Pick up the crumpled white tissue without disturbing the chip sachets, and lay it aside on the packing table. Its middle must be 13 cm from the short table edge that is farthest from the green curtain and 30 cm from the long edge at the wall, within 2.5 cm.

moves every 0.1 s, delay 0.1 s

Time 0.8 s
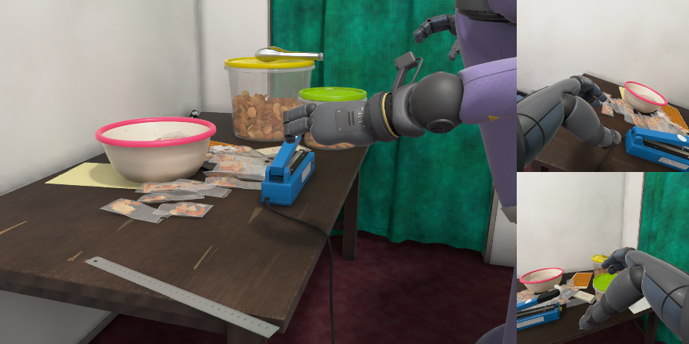C517 R595512539424562482450461578082t517489604i526592607m507592607e689548547 L516538436478551583598512518055t517494606i526423607m507423607e613497373

L496501514491511511500t500503500i500501500e486516499
L495499514491511511500i500498500
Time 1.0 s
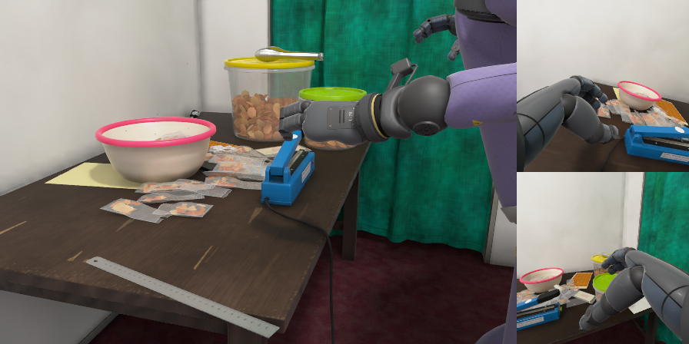C517 R595512539424562482450461578082t517489604i526592607m507592607e689548547 L515538440480555581597521509045t517488606i526427607m507427607e610501372

L495499515492512511500
L495498516493512511500
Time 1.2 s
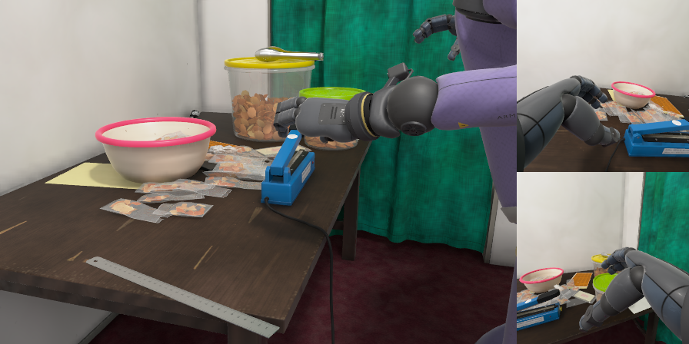C517 R595512539424562482450461578082t517489604i526592607m507592607e689548547 L514538443483559579596529499052t517493606i526426607m507426607e607505372

L494498519493513511500
L493498522493513511500
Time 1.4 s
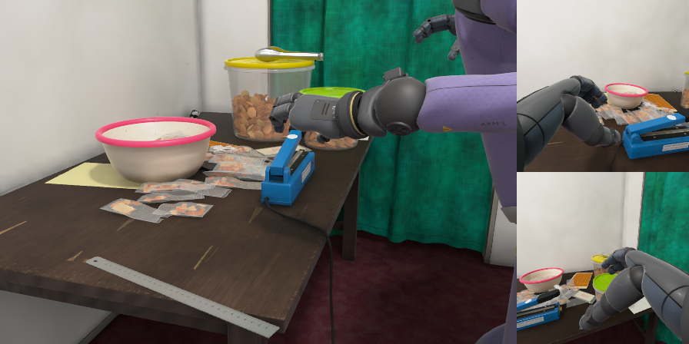C517 R595512539424562482450461578082t517489604i526592607m507592607e689548547 L513538447485562577592537489053t517494606i526425607m507425607e605510373

L491498527495514510500
L490498533496515509500
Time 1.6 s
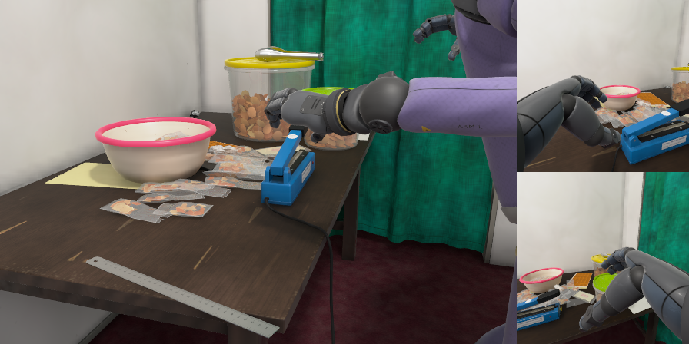C517 R595512539424562482450461578082t517489604i526592607m507592607e689548547 L511538452487565575587543478053t517494606i526425607m507425607e599514373

L489498540496515507500e443502498
L488497546496515504500e430491498
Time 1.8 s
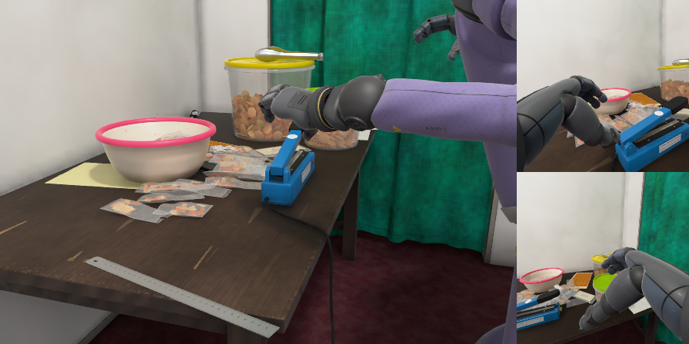C517 R595512539424562482450461578082t517489604i526592607m507592607e689548547 L508538460492566574581547466053t517494606i526425607m507425607e591517373

L488498550497514502500e424487504
L490498551497511500500e431496515
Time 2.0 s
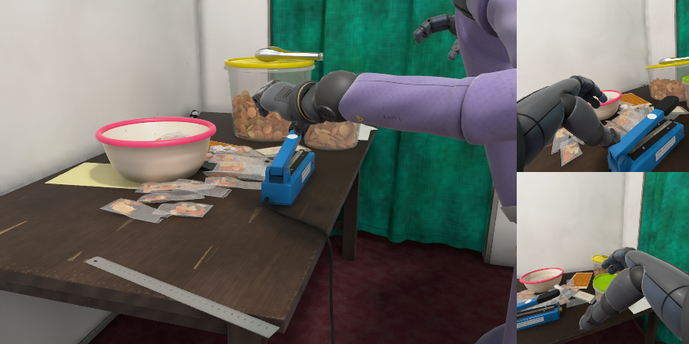C517 R595512539424562482450461578082t517489604i526592607m507592607e690548547 L506538471499568573576548456053t517494606i526425607m507425607e576516372

L491498549496508499500e446514525
L489496545494505500500
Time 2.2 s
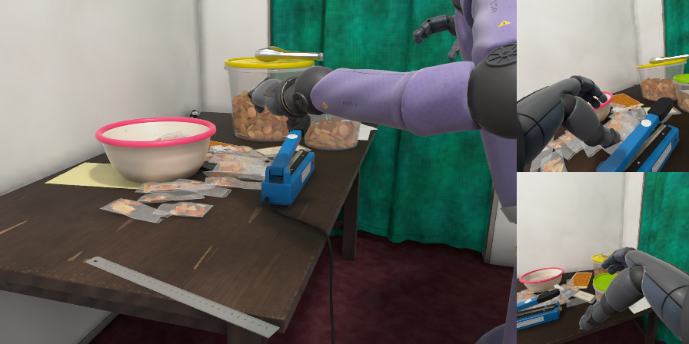C517 R595512539424562482450462578082t517489604i526592607m507592607e690548547 L503538482505570571572547449053t517494606i526425607m507425607e561514375

L488496540493503502500
R501498500 L488495537492501503500
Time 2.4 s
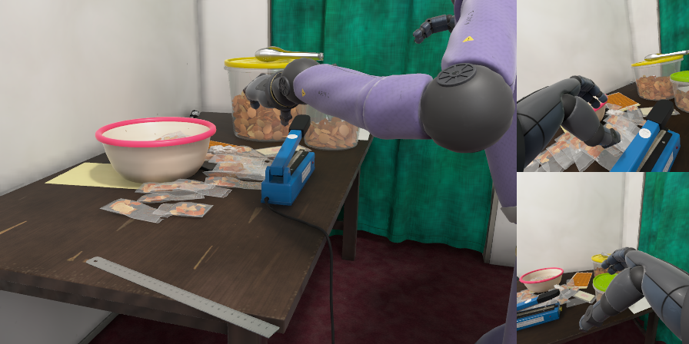C517 R595512539424562482450462578082t517489604i526592607m507592607e689548547 L501538491507574567571544445053t517494606i526425607m507425607e551520381

L488496534491500505500
L487497532490499506500
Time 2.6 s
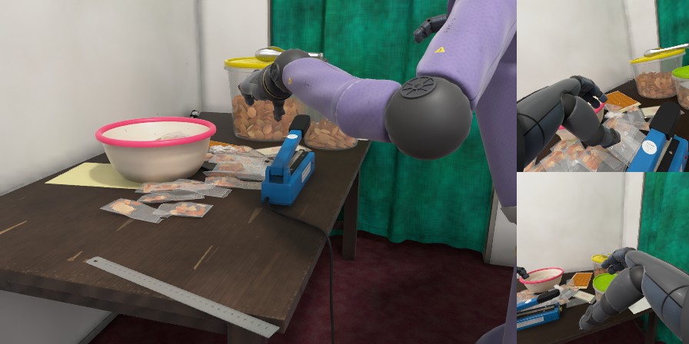C517 R595512539424562482450461578082t517489604i526592607m507592607e689548547 L498538499506578562569542441053t517494606i526425607m507425607e544524388

L487497529489498508500
L486498527488498510500
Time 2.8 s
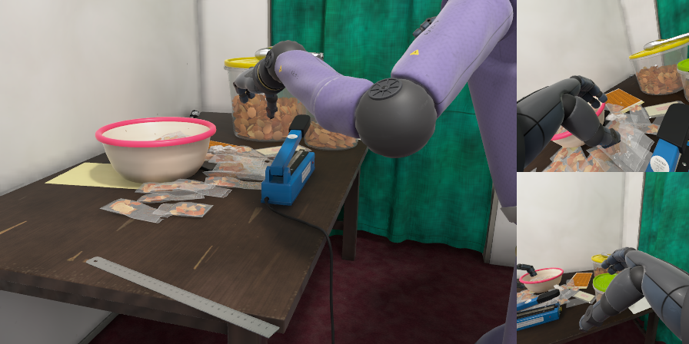C517 R595512539424562482450461578082t517489604i526592607m507592607e689548547 L494538506501583556568541439053t517494606i526425607m507425607e536525395

L487499524486499512500
L489501520486500512500
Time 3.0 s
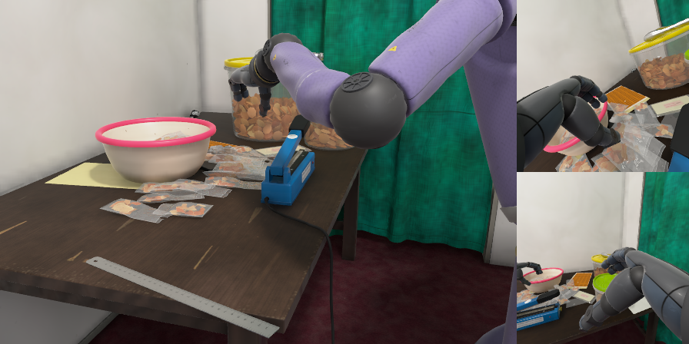C517 R595512539424562482450461578082t517489604i526592607m507592607e689548547 L491538511494588548565540436053t517494606i526425607m507425607e530524402

L491503518486501511500
L493504517485503510500
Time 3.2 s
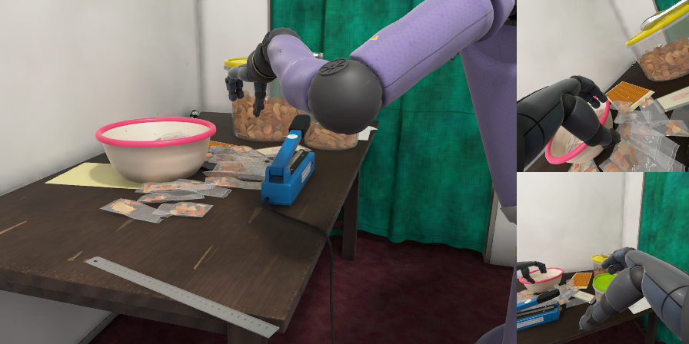C517 R595512539424562482450461578082t517489604i526592607m507592607e689548547 L488539515486591538562538431053t517494606i526425607m507425607e523520407

L495505515485504509500
L497506514485505508500
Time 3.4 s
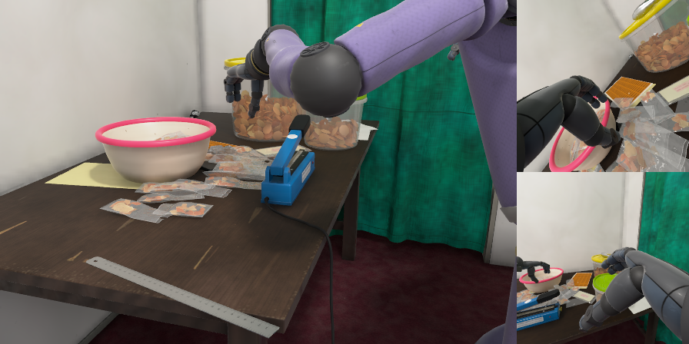C517 R595512539424562482450461578082t517489604i526592607m507592607e689548547 L486540519480594528558534426053t517494606i526425607m507425607e518515413

L499507514485506508500
L500507516485507507500
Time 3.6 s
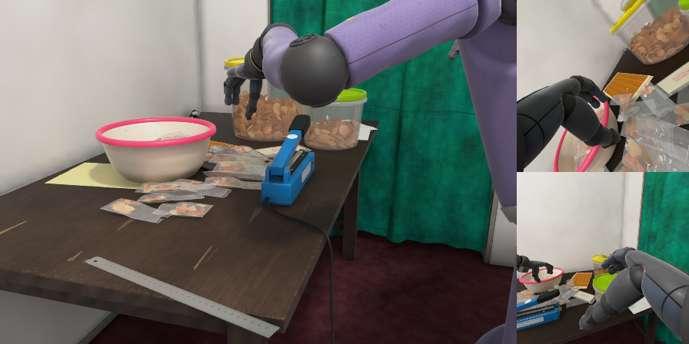C517 R595512539424562482450461578082t517489604i526592607m507592607e689548547 L485542521475595517553528420053t517494606i526425607m507425607e515513418

L502508518485507506500
L502508519485508506500
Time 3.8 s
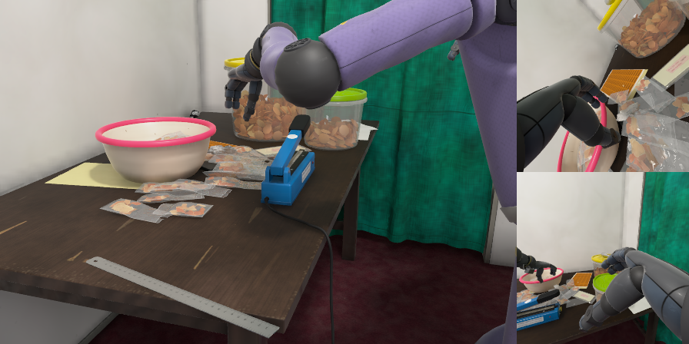C517 R595512539424562482450461578082t517489604i526592607m507592607e689548547 L485544525472596508548521415053t517494606i526425607m507425607e513515424

L502509520484508506500
L502509522484508505500
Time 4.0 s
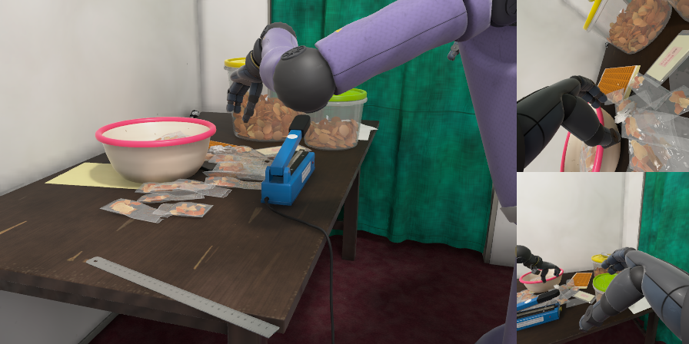C517 R595512539424562482450462578082t517489604i526592607m507592607e689548547 L485546529468595498542513410053t517494606i526425607m507425607e513517432

L500509526485506504500
L497508528486503504500
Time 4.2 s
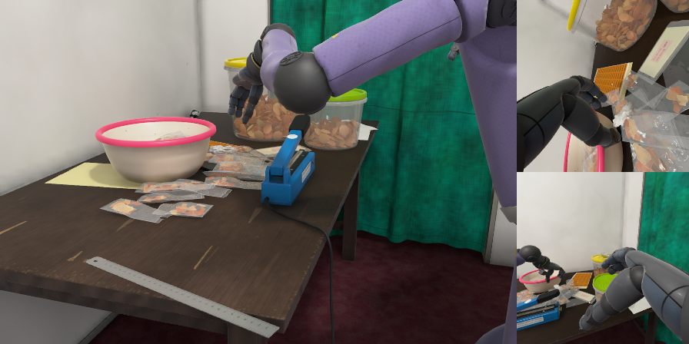C517 R595512539424562482450461578082t517489604i526592607m507592607e689548547 L484549533464593489536503407053t517494606i526425607m507425607e513520440

L495506525488500504500
L493503519492496503500
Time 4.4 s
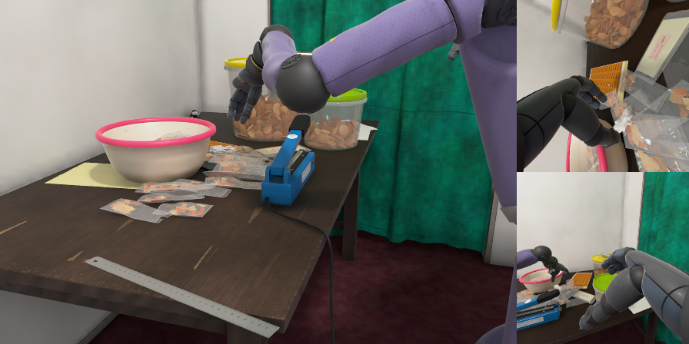C517 R595512539424562482450462578082t517489604i526592607m507592607e689548547 L483551540462590480535494407053t517494606i526425607m507425607e514521451

L494501512496496502500
hold
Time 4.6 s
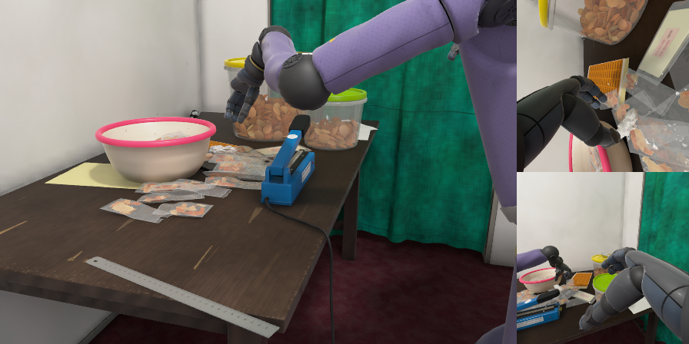C517 R595512539424562482450461578082t517489604i526592607m507592607e689548547 L481552543461588474538489408053t517494606i526425607m507425607e515521458

hold
hold
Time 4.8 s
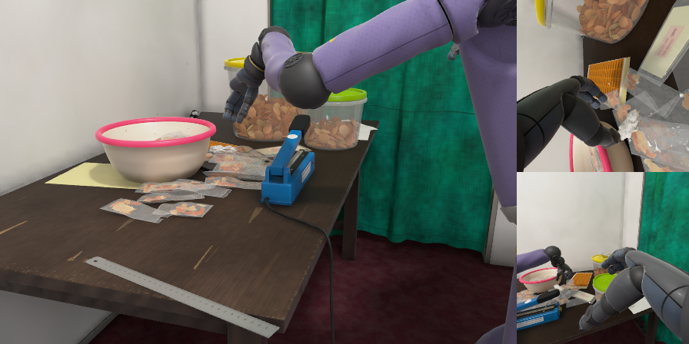C517 R595512539424562482450461578082t517489604i526592607m507592607e689548547 L481552544461588473539489408053t517494606i526425607m507425607e516521461

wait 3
L501497499
hold
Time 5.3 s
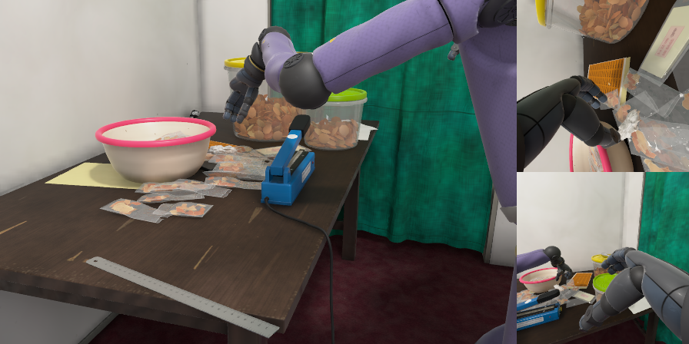C517 R595512539424562482450461578082t517489604i526592607m507592607e689548547 L481552544461588473539489408053t517494606i526425607m507425607e516521461

hold
L500500498
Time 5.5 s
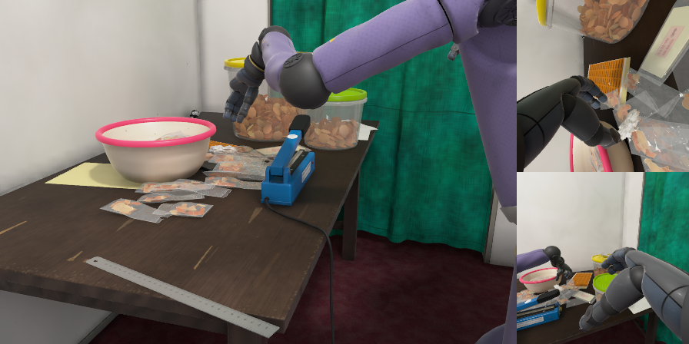C517 R595512539424562482450461578082t517489604i526592607m507592607e689548547 L481552543461588473539489408053t517494606i526425607m507425607e516521460

L496509494
L492519490
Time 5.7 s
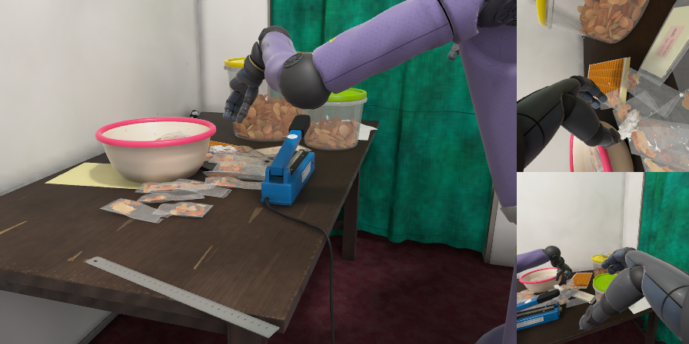C517 R595512539424562482450461578082t517489604i526592607m507592607e689548547 L481552543461588473539489408053t517494606i526425607m507425607e516521460

L488527487
L487529487
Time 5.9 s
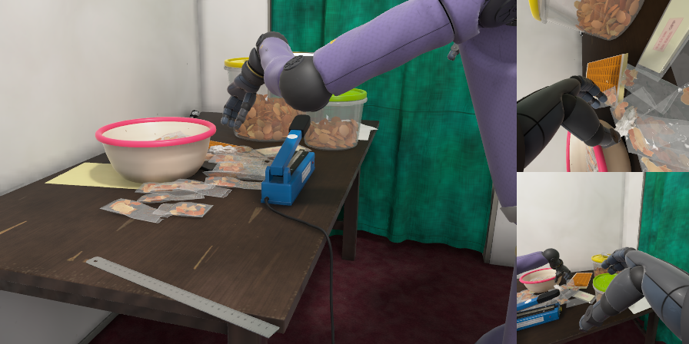C517 R595512539424562482450461578082t517489604i526592607m507592607e689548547 L479556541461588473539489408053t517494606i526425607m507425607e516522458

L489523489
L493515493
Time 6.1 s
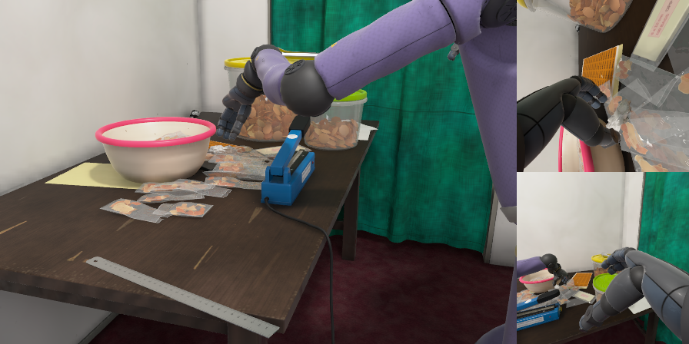C517 R595512539424562482450461578082t517489604i526592607m507592607e689548547 L476563539461588473539489408053t517494606i526425607m507425607e516524456

L497507497
hold
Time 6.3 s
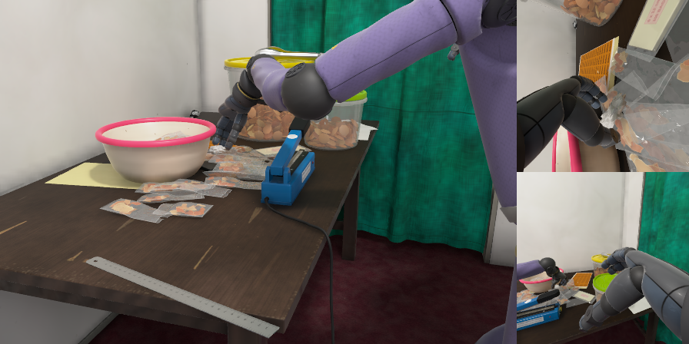C517 R595512539424562482450461578082t517489604i526592607m507592607e689548547 L474567537461588473539489408053t517494606i526425607m507425607e517525454

hold
hold
